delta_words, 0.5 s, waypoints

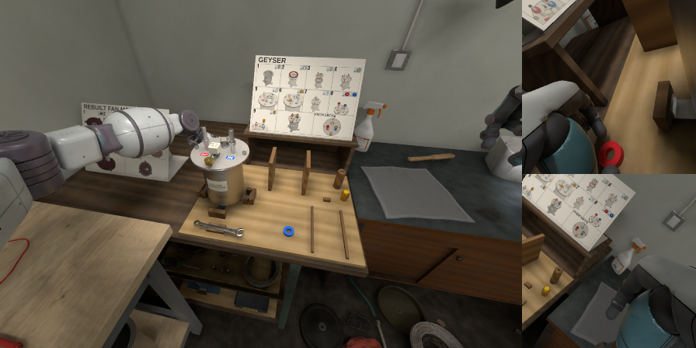R 471 204 325, 0 100 0, -1 0 100, 20, tips 21 30 153, 23 86 155, 9 54 93. L -175 547 724, 0 100 0, -89 0 -46, 26, tips 24 -26 133, 25 -90 136, 9 -54 93. Base. Head 11 40. Camera 575, 0 64 77, 100 0 0

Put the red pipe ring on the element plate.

R right 0 open 1t500500500i499500500m500500500 L down 14 near 1 tipaway 1 cw 1 open 1t500500500i500500500m500500500
